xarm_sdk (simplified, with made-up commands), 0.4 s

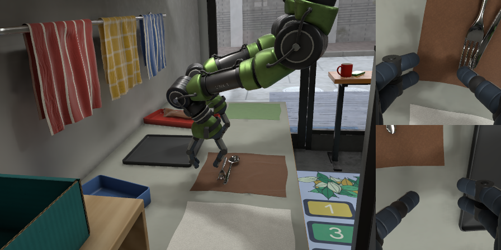R 450 -154 72, 10 -4 -99, 99 13 10, 42, tips 0 -30 146, 12 29 147, -12 29 147. L 428 87 71, 7 -6 -100, -99 -13 -7, 42, tips 0 30 146, 12 -29 147, -12 -29 147. Base. Camera 240 981 515, 24 -91 -33, -97 -24 -6
right.set_servo_cartesian([450.4, -153.7, 71.5, 174.4, 2.8, 97.4])
right.set_gripper_position(283)
right.move_thumb(0.0, -30.2, 145.7)
right.move_index(11.5, 28.7, 146.7)
right.move_middle(-11.5, 29.1, 146.7)
left.set_servo_cartesian([428.5, 87.2, 70.9, -176.3, -3.9, -82.6])
left.set_gripper_position(280)
left.move_thumb(0.0, 29.6, 145.9)
left.move_index(11.5, -29.0, 146.9)
left.move_middle(-11.5, -29.1, 147.0)
base.move(0.0, 0.0, 0.0)

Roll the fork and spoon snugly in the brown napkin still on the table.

right.set_servo_cartesian([434.6, -120.8, 42.1, 179.9, 0.4, 90.5])
right.set_gripper_position(285)
right.move_thumb(0.0, -29.5, 145.7)
right.move_index(11.5, 29.1, 146.7)
right.move_middle(-11.5, 28.8, 146.7)
left.set_servo_cartesian([436.6, 131.7, 41.6, -180.0, -0.4, -89.7])
left.set_gripper_position(281)
left.move_thumb(0.0, 28.8, 145.8)
left.move_index(11.5, -28.7, 146.8)
left.move_middle(-11.5, -28.8, 146.9)
base.move(0.0, -0.1, 0.0)
